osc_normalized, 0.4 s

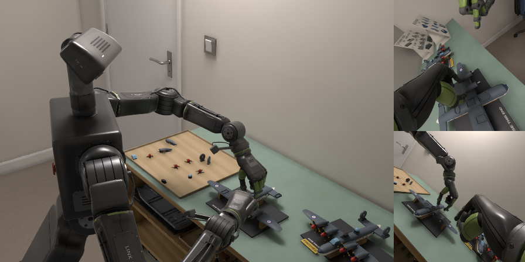R 440 -136 158, 45 47 -76, 55 53 65, 0, tips 21 44 80, 18 48 124, 6 44 74, -10 40 66, -22 38 59. L 533 8 101, 1 -2 -100, -36 93 -2, 18, tips 14 -24 124, 16 -70 126, 7 -44 74, -10 -39 65, -22 -40 58. Base. Camera -28 -1123 969, 28 85 -45, 95 -31 1

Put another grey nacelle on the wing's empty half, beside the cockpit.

[-0.001, -0.002, 0.000, 0.000, 0.000, 0.000, 1.00, 0.000, 0.000, 0.000, 0.000, 0.000, 0.000, 0.000, 0.000, 0.000, 0.000, 0.000, 0.000, 0.000, 0.000, 0.000, -0.093, 0.305, 0.011, 0.003, 0.000, -0.035, 0.63, 0.002, -0.007, -0.002, -0.005, 0.007, -0.005, 0.000, 0.000, 0.000, 0.000, 0.000, 0.000, 0.006, 0.006, 0.006, 0.000, 0.000, 0.000]
